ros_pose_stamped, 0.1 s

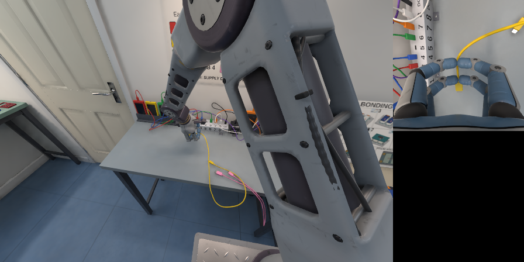R 776 281 933, 35 -27 -89, -93 -5 -35, 0, tips 19 -9 131, 18 6 131, -18 7 131, -18 -9 131. Base. Head 9 42. Camera 281 202 1415, 73 11 -67, 15 -99 0
pose: {position: {x: 0.7764, y: 0.2806, z: 0.9329}, orientation: {x: -0.688, y: 0.688, z: -0.228, w: 0.028}}
gripper: {position: 0.0000}
thumb: {thumb_x: 0.0187, thumb_y: -0.0089, thumb_z: 0.1309}
index: {index_x: 0.0184, index_y: 0.0057, index_z: 0.1308}
middle: {middle_x: -0.0184, middle_y: 0.0072, middle_z: 0.1306}
ring: {ring_x: -0.0184, ring_y: -0.0087, ring_z: 0.1305}
base: {forward: 0.0000, left: 0.0000, turn_left: 0.000}
head: {pan: 0.151, tilt: 0.740}

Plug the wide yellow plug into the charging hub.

pose: {position: {x: 0.8236, y: 0.2965, z: 0.9545}, orientation: {x: -0.735, y: 0.585, z: -0.341, w: 0.026}}
thumb: {thumb_x: 0.0187, thumb_y: -0.0046, thumb_z: 0.1283}
index: {index_x: 0.0184, index_y: -0.0004, index_z: 0.1272}
middle: {middle_x: -0.0184, middle_y: 0.0018, middle_z: 0.1276}
ring: {ring_x: -0.0184, ring_y: -0.0033, ring_z: 0.1276}
base: {forward: 0.0000, left: 0.0002, turn_left: 0.000}
head: {pan: 0.150, tilt: 0.740}
